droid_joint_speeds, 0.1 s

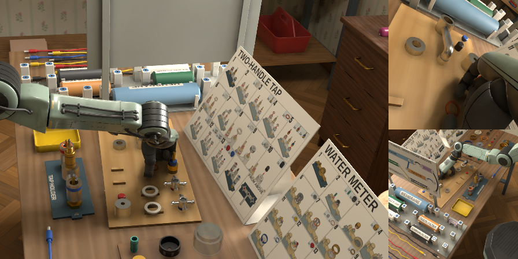R joints -10 32 49 36 -68 -75, 662 222 8, 0 0 -100, 26 97 0, 21, tips 22 29 129, 23 84 130, 8 53 90, -13 48 80. Torso joints 757. Base. Camera 620 -978 929, 10 83 -55, 99 -6 9

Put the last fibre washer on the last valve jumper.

[0.00, -0.01, 0.02, 0.00, -0.01, 0.00, 0.82, 0.000, 0.000, 0.000, 0.000, 0.000, 0.000, 0.000, 0.000, 0.000, 0.000, 0.000, 0.000, 0.000, 0.000, 0.000, 0.00]
